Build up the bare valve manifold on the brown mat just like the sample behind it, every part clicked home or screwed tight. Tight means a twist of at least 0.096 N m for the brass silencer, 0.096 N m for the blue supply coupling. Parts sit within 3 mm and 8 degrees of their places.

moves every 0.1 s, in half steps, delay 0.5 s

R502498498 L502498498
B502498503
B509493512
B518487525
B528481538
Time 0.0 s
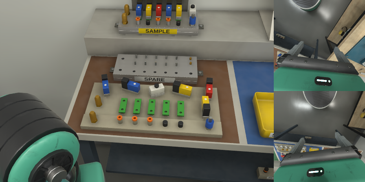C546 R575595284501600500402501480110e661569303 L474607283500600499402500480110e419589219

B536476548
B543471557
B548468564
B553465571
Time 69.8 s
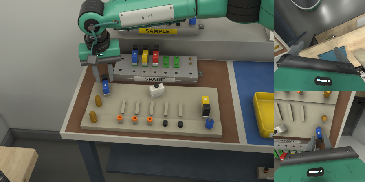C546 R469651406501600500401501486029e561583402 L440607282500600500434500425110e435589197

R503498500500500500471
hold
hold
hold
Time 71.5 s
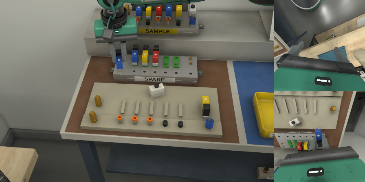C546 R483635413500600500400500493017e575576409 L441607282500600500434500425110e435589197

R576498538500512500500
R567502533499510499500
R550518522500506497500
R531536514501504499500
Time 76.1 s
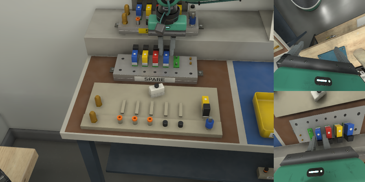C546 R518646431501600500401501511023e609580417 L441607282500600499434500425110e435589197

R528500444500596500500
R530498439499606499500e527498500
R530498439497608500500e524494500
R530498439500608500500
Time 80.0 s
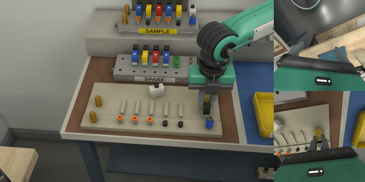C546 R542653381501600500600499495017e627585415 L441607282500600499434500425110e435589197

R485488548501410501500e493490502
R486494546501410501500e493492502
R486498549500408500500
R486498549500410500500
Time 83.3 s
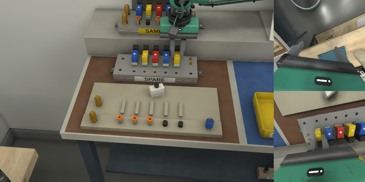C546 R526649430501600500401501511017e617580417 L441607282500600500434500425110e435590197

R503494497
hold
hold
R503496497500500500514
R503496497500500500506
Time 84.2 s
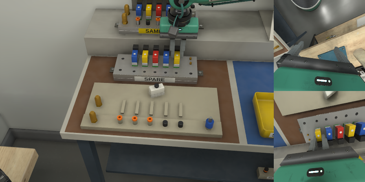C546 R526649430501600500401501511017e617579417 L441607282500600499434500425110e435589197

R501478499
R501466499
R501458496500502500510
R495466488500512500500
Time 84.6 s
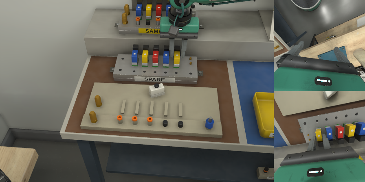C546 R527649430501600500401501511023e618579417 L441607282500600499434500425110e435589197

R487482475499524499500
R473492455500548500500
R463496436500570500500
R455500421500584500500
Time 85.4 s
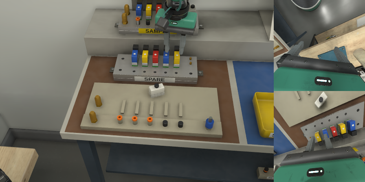C546 R522640423501600500407501537033e615576417 L441607282500600499434500425110e435589197

R484524467500538500500
R495512485499518501500
hold
R501498499
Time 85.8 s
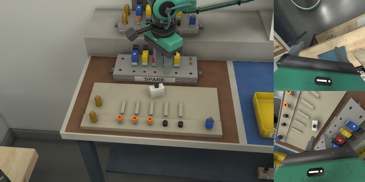C546 R512643406501600500448501585033e605577417 L441607282500600499434500425110e435589197

R501498499500500500500
hold
R503502500
R503512500
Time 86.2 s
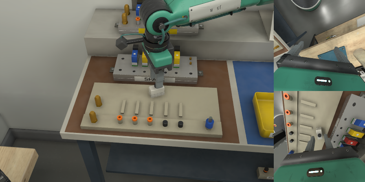C546 R508648399501600500470501595033e599580416 L441607282500600499434500425110e435590197

R503524500500502500500
R503534500
R503536500
R501526501
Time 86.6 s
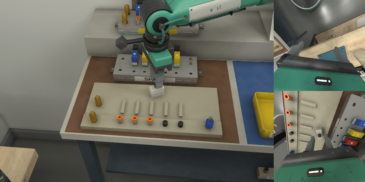C546 R508648399501600499470501595033e599580416 L440607282500600499434500425110e435590197

R501516501501500501467
hold
hold
R501498499
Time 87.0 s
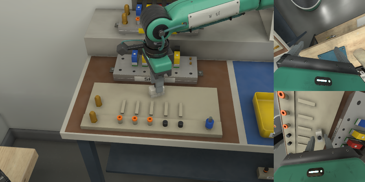C546 R509654399501600499471501596033e599583416 L441607282500600499434500425110e435590197

R501496499
R503482500
R507464504500494500500
R518438516500482500500
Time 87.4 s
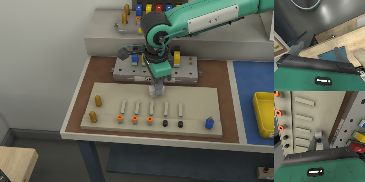C546 R508657400501600500471500596021e598585415 L441607282500600499434500425110e435590197

R531418528500468500500
R545420543500452500500
R554436553500442500500
R559462557499436499500
R562484560499434499500e555486501
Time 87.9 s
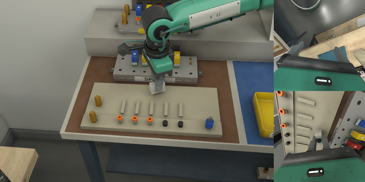C546 R509652400501600500468500595021e599583416 L440607282500600499434500425110e435590197

R561498561500432500500
R559504560501434501500
R556524555501438499500
R550546549501446499500
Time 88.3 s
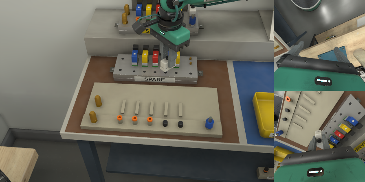C546 R519637410501600500436500577021e610576417 L441607282500600500434500425110e435590197

R536550535500460500500
R521540521500474500500
R510520509
R504506501
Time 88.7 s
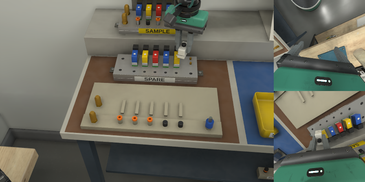C546 R531637423501600500407501537021e623575417 L441607282500600499434500425110e435590197

hold
hold
R501502496
R501506496
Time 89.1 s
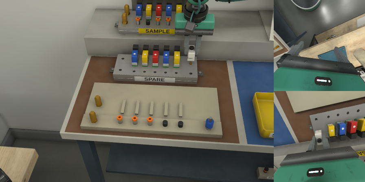C546 R538647430502600500401502511021e628578416 L441607282500600499434500425110e435590197

R501506496
R503504497
R503506497
R501510499
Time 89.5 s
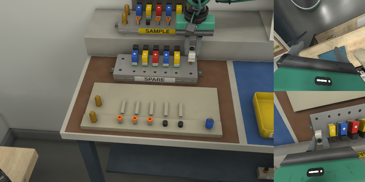C546 R538647430502600500401502511021e629579416 L441607282500600499434500425110e435590197

R501512499
R501512499
R501512499
R501510499
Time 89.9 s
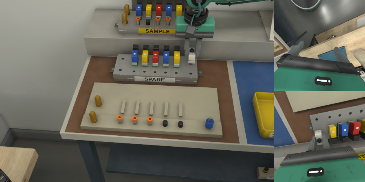C546 R538649430502600500401502511021e629579416 L441607282500600499434500425110e435590197

R503510497
hold
hold
R503502497
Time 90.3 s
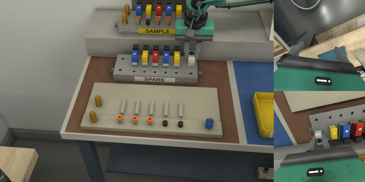C546 R538652430501600500401501511021e628580416 L441607282500600499434500425110e435590197

R503496497
R503494497
hold
hold
R503494497500498500515
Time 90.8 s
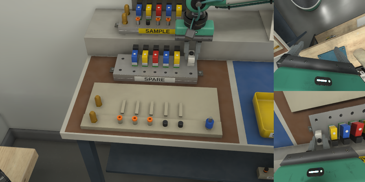C546 R538652430501600500401501511021e628580416 L441607282500600499434500425110e435590197

R503494497500498500509
hold
hold
R500490497
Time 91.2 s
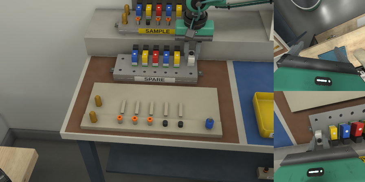C546 R538652430501600500401501511021e628580416 L441607282500600499434500425110e435590197

R500474494
R497460482e496480502
R493456459e493480502
R487466436500500500495
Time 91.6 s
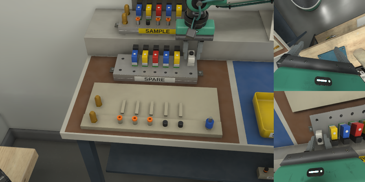C546 R538651430501600500401501511030e629580416 L441606282500600499434500425110e435590197

R482484415
R477496402
R477500397
R477498397
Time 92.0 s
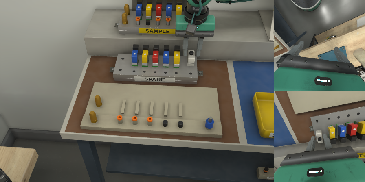C546 R538645427501600500401501511030e629578416 L441606282500600499434500425110e435590197

R478498395
R477500397e446500503
R478500398
R478502404
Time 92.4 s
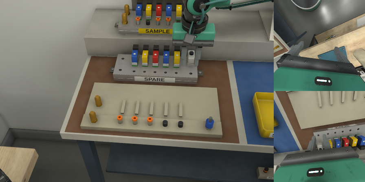C546 R533642409501600501401501511025e626577416 L441607282500600499434500425110e435590197

R480508408
R484518424
R490526448
R497524473
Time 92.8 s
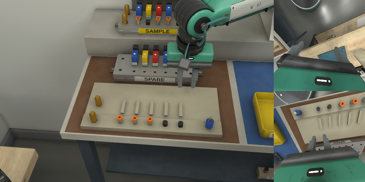C546 R528642387501600501401501511025e616578417 L441607282500600499434500425110e435590197

hold
hold
hold
R501498499
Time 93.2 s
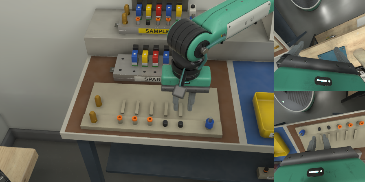C546 R524645369501600501401501511025e604580416 L440607282500600499434500425110e435590197

R500506500
R500518503
R503528503
R501534501
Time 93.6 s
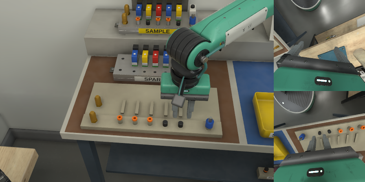C546 R523648367501600500401501511025e601582416 L441607282500600499434500425110e435590197

R503536500
R503532500
R501522499
R501512499
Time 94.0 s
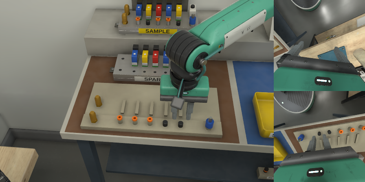C546 R523650368501600500401501510025e601583416 L440607282500600499434500425110e435590197

R501504499
hold
hold
R503498500500502500475
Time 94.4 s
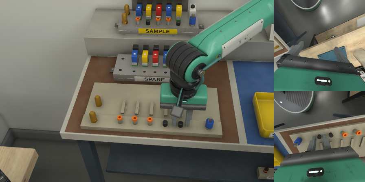C546 R523658368501600500401501511025e601586416 L441607282500600499434500425110e435590197

hold
hold
hold
R501496499
R501482499
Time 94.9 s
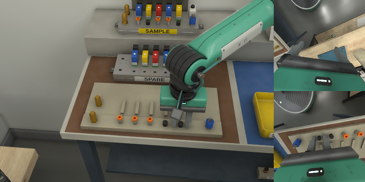C546 R523659368501600500401501511025e601587415 L441607282500600499434500425110e435590197

R501466501e500478503
R502458513
R505460528
R505476555
R505490579
